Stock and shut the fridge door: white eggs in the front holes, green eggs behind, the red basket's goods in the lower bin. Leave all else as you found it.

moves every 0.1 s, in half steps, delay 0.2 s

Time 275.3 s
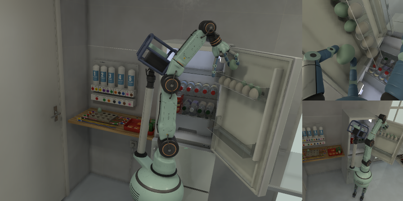C518 R614540566565575514442537573096t500454646i597556627m492507647e532570551

hold
R523508510497500506500
R548520521497498512500
R558534526497498516500
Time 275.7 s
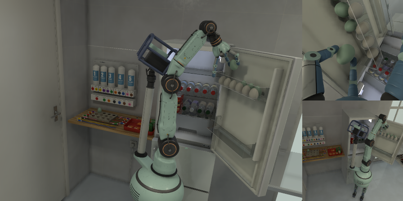C518 R615541566565575514442537573096t500454646i597556627m492507647e532570551

R546540520494498520500
R523544512494500522500
R508546505494500522500
R500544498494500520500
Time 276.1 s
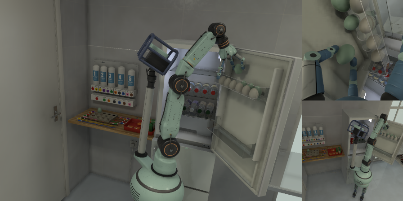C518 R624547570556582512437533571096t500454646i597556627m492507647e546570552

R498538496497500516500
R500532498497500514500
R500526498497500512500
R500524498497500510500
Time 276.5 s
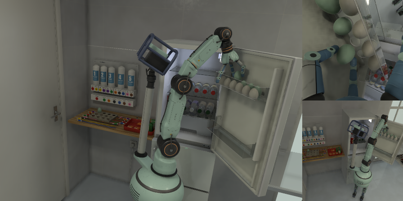C518 R625558570543590508433525569096t500454646i597556627m492507647e547570553

R498522498497500508500
R498518498497500506500
R500516498499500506500
R500516498499500506500
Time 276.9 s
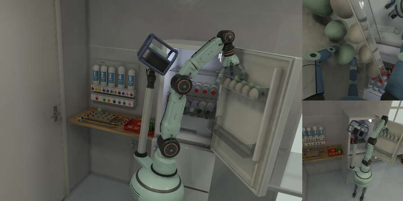C518 R625562570537593506431523569096t500454646i597556627m492507647e547570553

R500514500
R500508500
hold
hold
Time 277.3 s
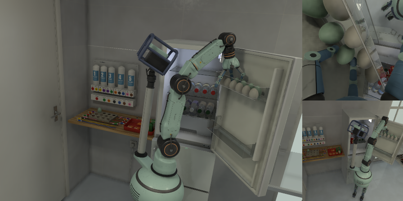C518 R625566569533594506430520569096t500454646i597556627m492507647e546570552

Rt500496500m499499500
Rt500487500m496502500
Rt500486500
Rt500489500m497502500
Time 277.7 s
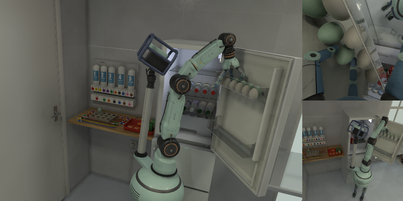C518 R625566569534594506430521569097t500453646i597556627m491507647e546570552

R500500500t500500499m498501500
Rt500505500m499500500
Rt500506500
Rm500499500
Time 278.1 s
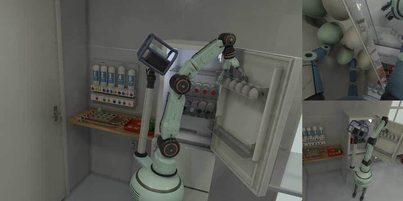C518 R625566569534594506430521569108t500442646i597556627m488509647e545570552

Rt500502500
Rm500499499
hold
hold
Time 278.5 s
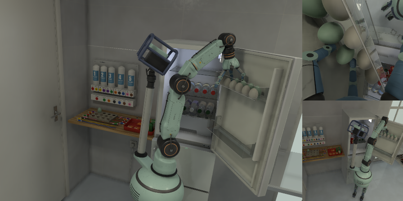C518 R625566569534594506430521569105t500446646i597556627m487509647e545570552

R498488500500500498500t500499500m499500500
R498474502501500494500
R500460504503500486500
R502450504506500480500
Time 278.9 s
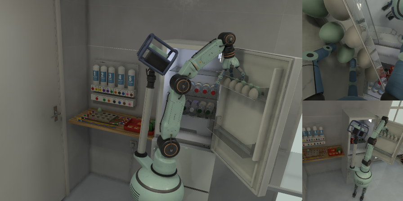C518 R625564569535594506431521569104t500446646i597556627m487508646e546570553

R500434504507500472500
R494428499509500469500
R473430491509500471500
R452440481506500474500
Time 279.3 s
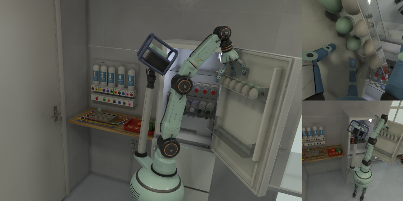C518 R625552570549586510435529570105t500446646i597556627m487508646e548570553

R446456481506500480500
R451472483503500486500
R475488492
hold
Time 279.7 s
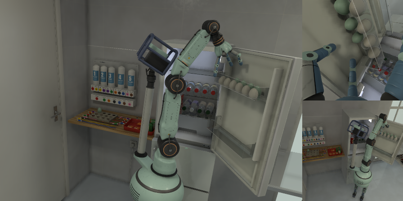C518 R616540567563576514440536572105t500446646i597556627m487508646e539570551

hold
hold
R498500500m506496500
hold
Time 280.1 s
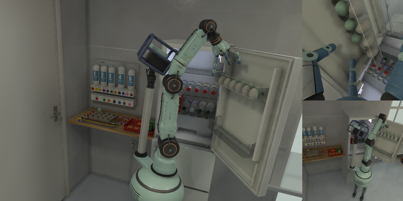C518 R614539566565575514441537572105t500446646i597556627m487508646e535570551

hold
hold
hold
hold
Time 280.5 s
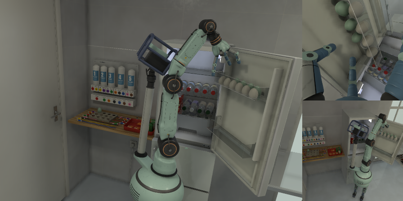C518 R614539566565575514441537572101t500446646i597556627m492504647e535570551

hold
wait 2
B499501503
B496504511
B492509522
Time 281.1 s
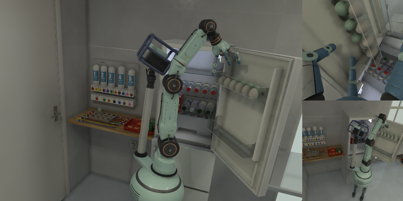C518 R614539566565575514441537572100t500446646i597556627m493504646e535570551

B488514534
B485518544
B482521554
B478523562
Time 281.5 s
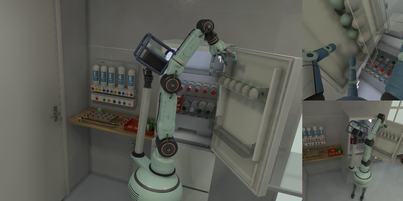C518 R609540572563575518437537568100t500446646i597556627m493504646e530570552

B475526569
B474528574
B473529577
B472529579
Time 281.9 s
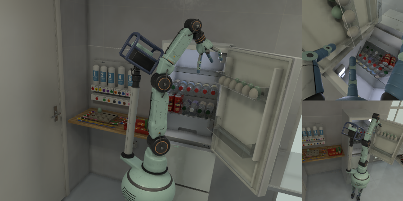C518 R591540588559575529425537555100t500446646i597556627m493504646e517570554

B472529578
B473528575
B475527571
B477525567
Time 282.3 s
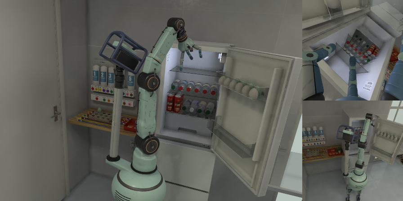C518 R563540603551575542415537536100t500446646i597556627m493504646e500570553

B479522558
B482519549
B486515539
B491511529
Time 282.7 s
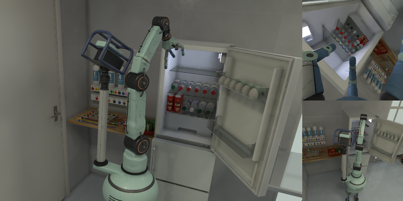C518 R537539610542575551409538519100t500446646i597556627m493504646e485570549

B495507517
B499503506
B502502502
B506505503
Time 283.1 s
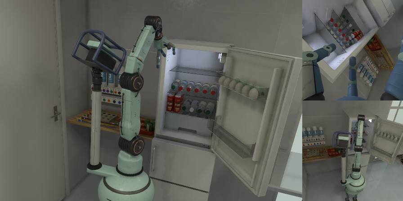C518 R525539611537575555408537510100t500446646i597556627m493504646e479570546

B510510505
B513515507
B516518509
B520521511
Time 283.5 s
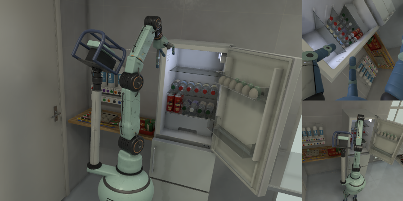C518 R524539614536575556408537509100t500446646i597556627m493504646e478570548

B523524513
B526528515
B528530516
B530533516
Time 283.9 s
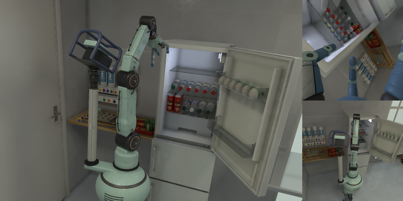C518 R515539626534575557407537507100t500446646i597556627m493504646e471570558

B532535517
B534537519
B535537520
B536538520
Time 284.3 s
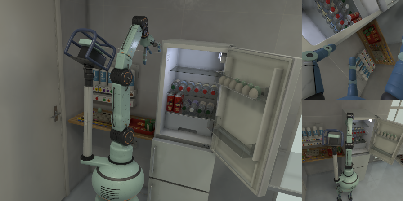C518 R499539646531575558407537501100t500446646i597556627m493504646e457570578

B537539520
B537540520
B536539520
B535539520
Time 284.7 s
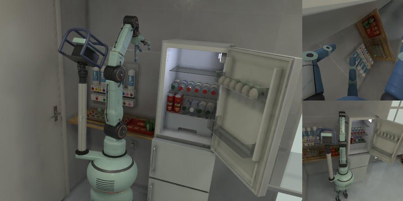C518 R483539664528575560407537496100t500446646i597556627m493504646e447570592

B535537519
B534536519
B532535518
B530533517
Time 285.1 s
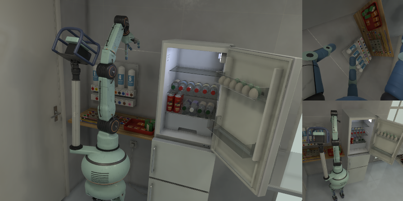C518 R463539683524575561408537491100t500446646i597556627m493504646e432570609

B528530515
B525527514
B522523512
B519520511
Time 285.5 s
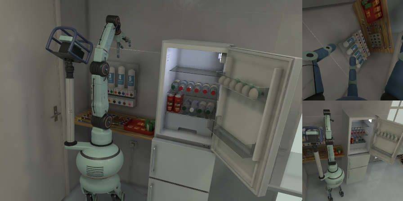C518 R446540698521575562408537486100t500446646i597556627m493504646e418570623

B517517509
B513514507
B509510505
B505506503
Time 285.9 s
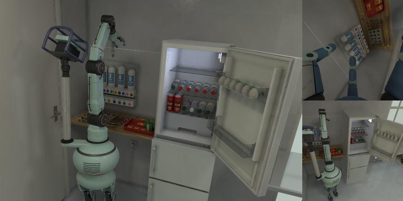C518 R433540709519575563409537483100t500446646i597556627m493504646e408570632

hold
hold
hold
hold
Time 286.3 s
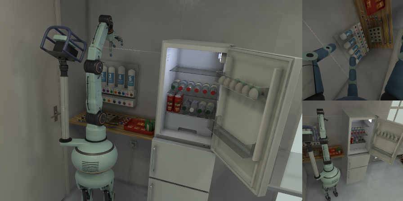C518 R430540711518575563409537482100t500446646i597556627m493504646e406570634

hold
R491524515498502501500
R483548531496504502500
R472566542496506502500
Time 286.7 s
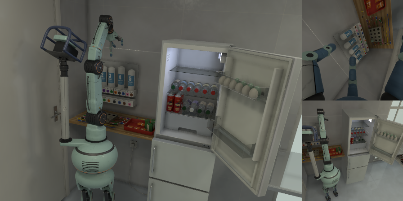C518 R431540711518575563409537482100t500446646i597556627m493504646e406570632

R469576550497506503500
R468582553497506503500
R467586555495508504500
R467584555495508504500
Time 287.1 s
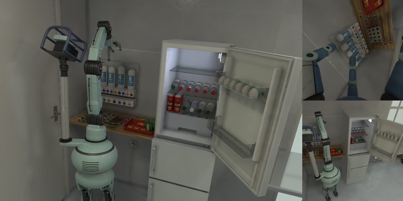C518 R425555720519577560407535485100t500446646i597556627m493504646e409570623

R467584555495506504500
R465586556495506504500
R467586555495508504500
R467584555495508504500
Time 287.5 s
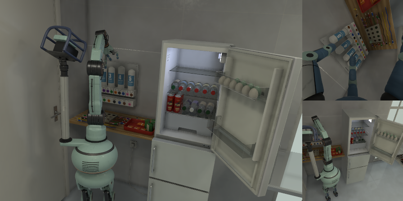C518 R418574732521580556406532489100t500446646i597556627m493504646e412570625

R467586555495506504500
R467586555495506504500
R467586555495506504500
R467584555497506503500
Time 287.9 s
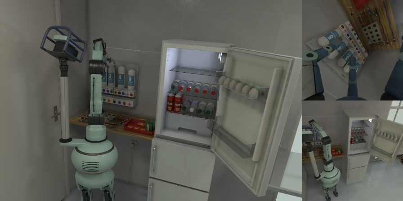C518 R411590742522583552405529493100t500446646i597556627m493504646e412570630

R468584553497506503500
R466586553495508504500
R467584555495508504500
R467584555495506504500
